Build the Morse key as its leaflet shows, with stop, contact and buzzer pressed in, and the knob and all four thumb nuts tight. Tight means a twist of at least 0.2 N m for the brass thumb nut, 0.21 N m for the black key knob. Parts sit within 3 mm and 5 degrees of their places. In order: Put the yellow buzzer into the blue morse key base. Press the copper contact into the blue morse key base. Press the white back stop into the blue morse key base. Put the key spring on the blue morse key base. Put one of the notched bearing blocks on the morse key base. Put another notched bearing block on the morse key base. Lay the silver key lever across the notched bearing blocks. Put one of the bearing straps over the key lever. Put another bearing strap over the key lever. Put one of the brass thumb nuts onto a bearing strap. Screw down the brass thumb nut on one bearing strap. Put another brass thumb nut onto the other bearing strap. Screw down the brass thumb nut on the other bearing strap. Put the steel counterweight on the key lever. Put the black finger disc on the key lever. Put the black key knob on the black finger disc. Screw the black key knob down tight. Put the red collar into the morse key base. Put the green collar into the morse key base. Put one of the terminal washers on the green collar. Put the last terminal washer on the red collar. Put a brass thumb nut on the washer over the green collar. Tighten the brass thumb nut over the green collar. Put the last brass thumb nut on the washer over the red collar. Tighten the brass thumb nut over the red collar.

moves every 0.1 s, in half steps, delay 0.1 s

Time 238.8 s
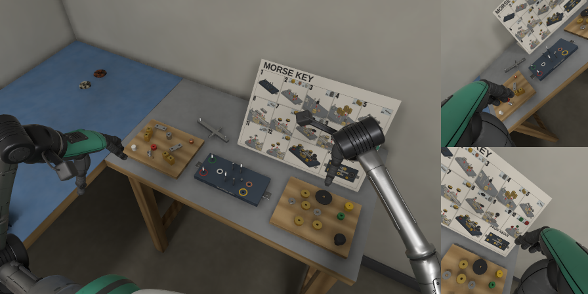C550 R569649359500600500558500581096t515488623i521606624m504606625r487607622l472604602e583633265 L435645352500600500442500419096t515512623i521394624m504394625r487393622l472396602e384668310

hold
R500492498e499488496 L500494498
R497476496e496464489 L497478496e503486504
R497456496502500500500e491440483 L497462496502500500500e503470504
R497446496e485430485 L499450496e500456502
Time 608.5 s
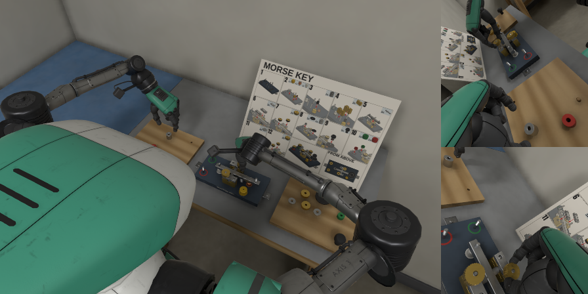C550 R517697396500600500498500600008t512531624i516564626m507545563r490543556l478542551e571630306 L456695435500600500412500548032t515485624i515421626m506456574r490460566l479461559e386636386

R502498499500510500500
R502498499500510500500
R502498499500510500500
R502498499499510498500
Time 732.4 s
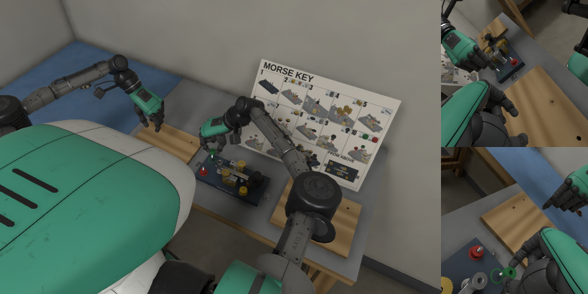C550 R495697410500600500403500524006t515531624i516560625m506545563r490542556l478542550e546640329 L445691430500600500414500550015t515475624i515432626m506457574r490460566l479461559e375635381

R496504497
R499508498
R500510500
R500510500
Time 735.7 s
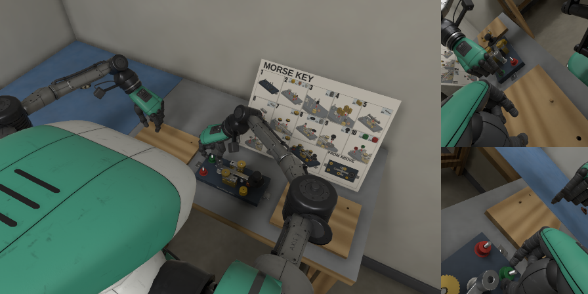C550 R494704410500600501403500524015t516525625i515567626m506544565r490542558l478541552e546642329 L445691430500600500414500550015t515475624i515432626m506457574r490460566l479461559e375635381

R500460500m500500506r500499505l501499503
R500450500r500499505l501498503
R502444499m500501504r500500504l501499503
R510438493e515468494
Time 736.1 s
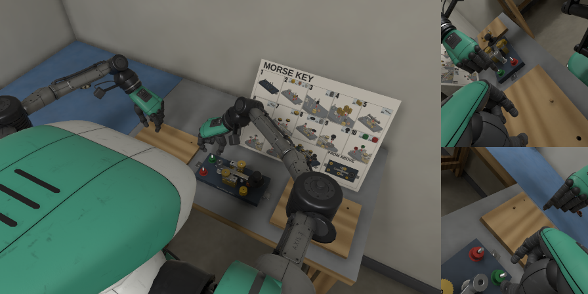C550 R495694410500600501403500524016t516525625i515569626m506543571r490540564l479539557e547638329 L445691430500600500414500550015t515475624i515432626m506457574r490460566l479461559e375635381

R519440485500504500500m500500502
R542460472500516500500m500500502r500500501l500500501
R562482459498528501500
R573494453498534501500e574486430
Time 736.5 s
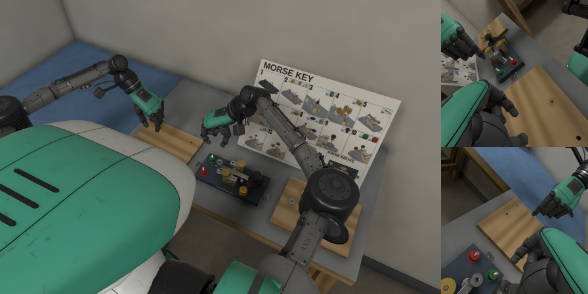C550 R501684405501600501405500532016t516525625i515569626m507543574r490540566l479539559e558633321 L444691430500600500414500550015t515475624i515432626m506457574r490460566l479461559e375635381

R571498450499534503500
R568500449500534500500
R566500450500534500500e552484422
R568498449498532501500
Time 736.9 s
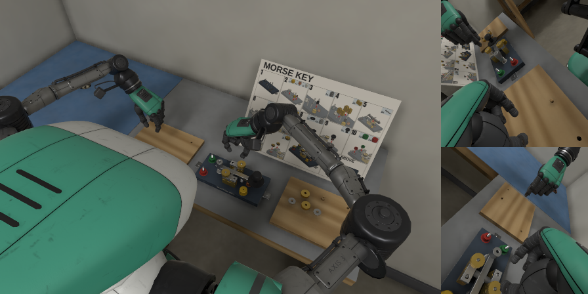C550 R517684395500600501417500555016t516525625i515569626m507543574r490540566l479539559e572630304 L445691430500600500414500550015t515475624i515432626m506457574r490460566l479461559e374636381

R571498450498532501500
R571500450500534500500
R572500452500534500500
R572500452500534500500e520490422
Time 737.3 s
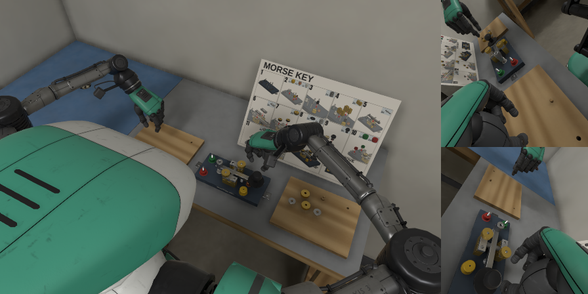C550 R532684384500600501433499574016t516525625i515569626m507543574r490540566l479539559e579629287 L445691430500600500414500550015t515475624i515432626m506457574r490460566l479461559e375636381

R570500453498534501500
R568500454497532499500
R567504456499532498500
R557524466500528500500
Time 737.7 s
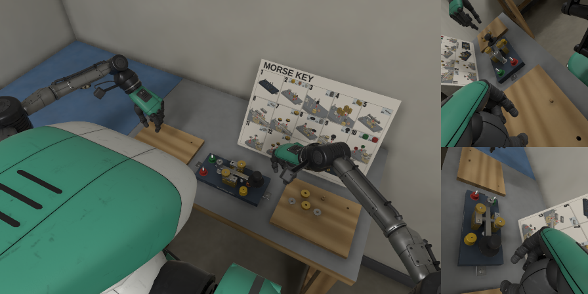C550 R547684374500600501454500589016t516525625i515569626m507543574r490540566l479539559e582628270 L445691430500600500414500550015t515475624i515432626m506457574r490460566l479461559e374636381

R541544474500522500500
R520554487499514498500
R504554495e499506503
R496550500
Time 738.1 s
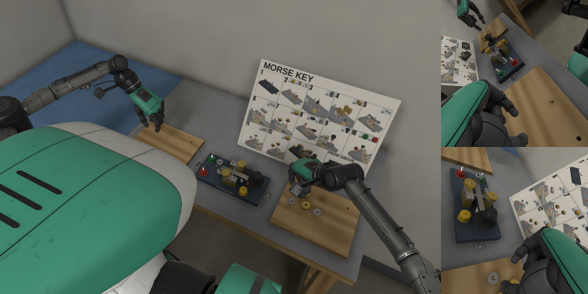C550 R555693369500600501467500594016t516525625i515569626m507543574r490540566l479539559e582631266 L445691430500600500414500550015t515475624i515432626m506457574r490460566l479461559e374636381

R496542502
R500536500
R502524499
R502516499
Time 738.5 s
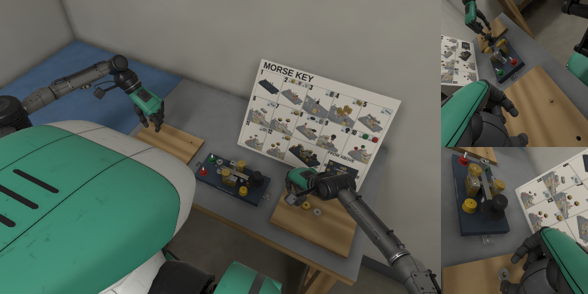C550 R554702369500600500467500594016t516525625i515569626m507543574r490540566l479539559e582633268 L445691430500600500414500550015t515475624i515432626m506457574r490460566l479461559e375635381

R500510500
hold
R500502500
hold
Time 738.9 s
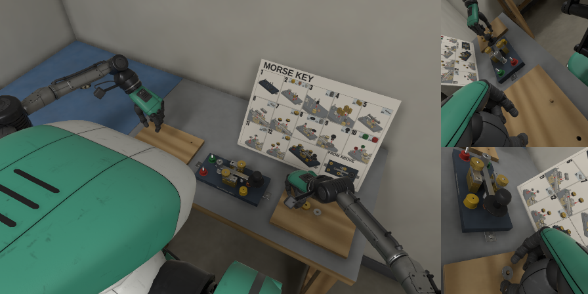C550 R555704369501600500467500594016t516525625i515569626m507543574r490540566l479539559e582633268 L445691430500600500414500550015t515475624i515432626m506457574r490460566l479461559e375635381

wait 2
R500502500
R501506502
R500508500
R499506498
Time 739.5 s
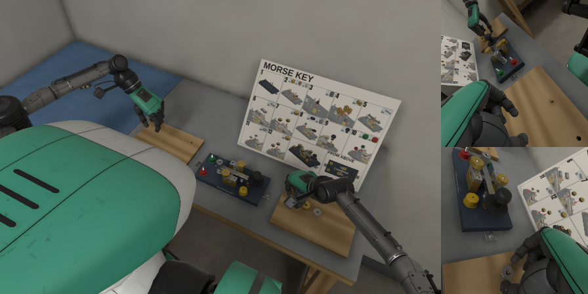C550 R555705370501600501467500594016t516525625i515569626m507543574r490540566l479539559e582633269 L445691430500600500414500550015t515475624i515432626m506457574r490460566l479461559e375635381

R499506498
hold
R498504501
hold
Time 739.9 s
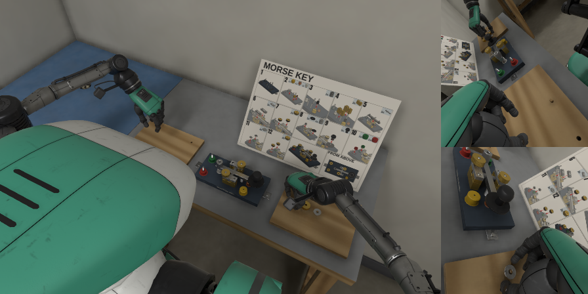C550 R555706370501600500467500594016t516525625i515569626m507543574r490540566l479539559e582634269 L445691430500600500414500550015t515475624i515432626m506457574r490460566l479461559e375635381

R500502500
R502502499
hold
R500502500
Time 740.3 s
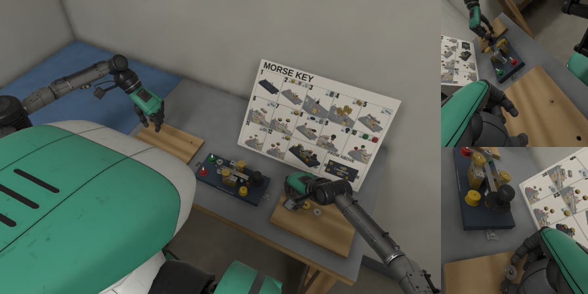C550 R555707370501600500467500594016t516525625i515569626m507543574r490540566l479539559e582634269 L445691430500600500414500550015t515475624i515432626m506457574r490460566l479461559e375635381

R500502500
R500502500
hold
Ri500499499
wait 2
Rt499503500i500498500
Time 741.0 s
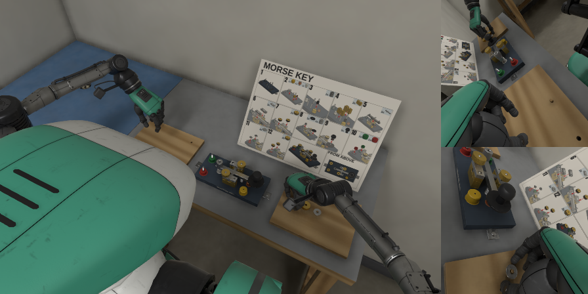C550 R555707370501600500467500594016t516525625i515568625m507543574r490540566l479539559e582634269 L445691430500600500414500550015t515475624i515432626m506457574r490460566l479461559e375635381

Rt499509500i500492501
Ri501491501
Rt501506499i501495499m500500499r500500499
Rt501509497i502491496m500500497r500500497l500500498
Rl501500497
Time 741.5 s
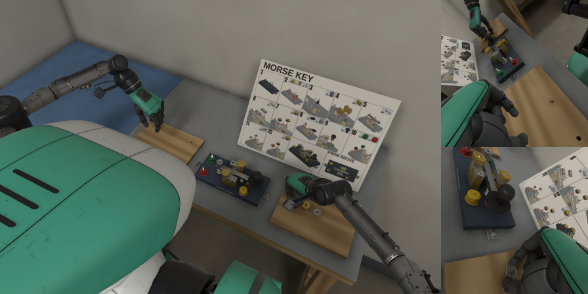C550 R554707370501600501467500594008t515530625i516563626m507544574r490540566l479539559e582634269 L445691430500600500414500550015t515475624i515432626m506457574r490460566l479461559e375635381

Rt500508498i500494498m500500497r500500497
Rt500505499i500497500m500500497r500500497l501501497
Rm500500497
Ri500495499m500500497r500501498l500501499
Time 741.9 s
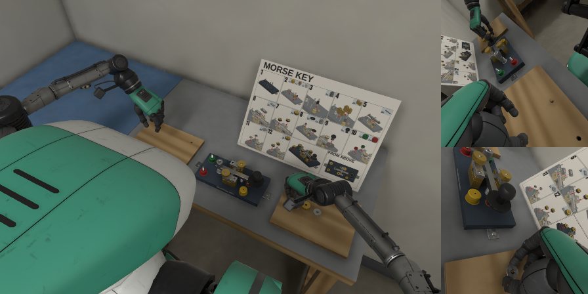C550 R555707370501600500467500594007t515531624i515563625m507544570r490540562l479539555e582634269 L445691430500600500414500550015t515475624i515432626m506457574r490460566l479461559e375635381

hold
hold
hold
R500498500
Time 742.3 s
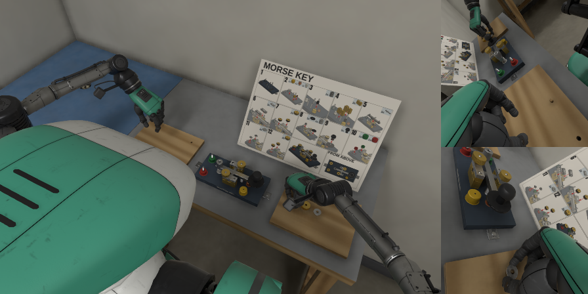C550 R554707370501600501467500594007t515531624i515563625m507544567r490541561l479540555e582634269 L445691430500600500414500550015t515475624i515432626m506457574r490460566l479461559e375635381

R500494500
R500492500
R500492500
R500490500
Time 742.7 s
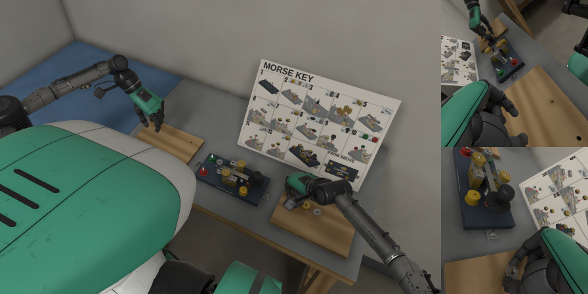C550 R554706370501600500467500594007t515531624i515563625m507544567r490541561l479540555e582634269 L445691430500600500414500550015t515475624i515432626m506457574r490460566l479461559e375635381

R500490500
R500490500
hold
hold
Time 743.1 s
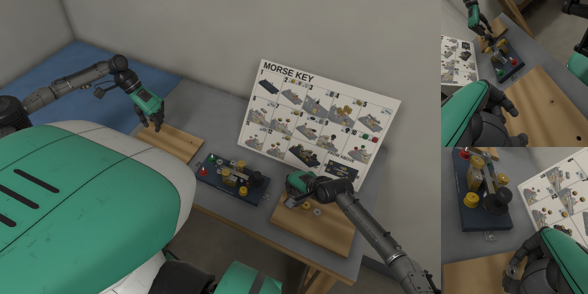C550 R555705370501600501467500594007t515531624i515563625m507544567r490541561l479540555e582633268 L445691430500600500414500550015t515475624i515432626m506457574r490460566l479461559e375635381

hold
R499496498
R500492500
R500484500
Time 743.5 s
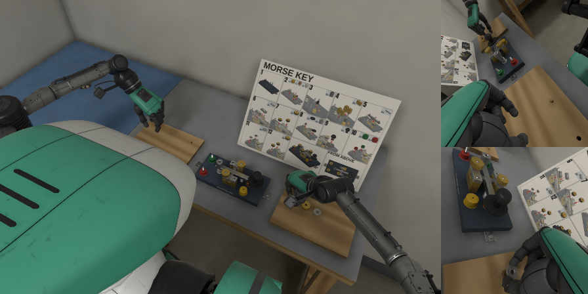C550 R555704370501600500467500594007t515531624i515563625m507544567r490541561l479540555e582633268 L445691430500600500414500550015t515475624i515432626m506457574r490460566l479461559e375635381

R500478500
R500470500
R500462500
R498454501500498500500
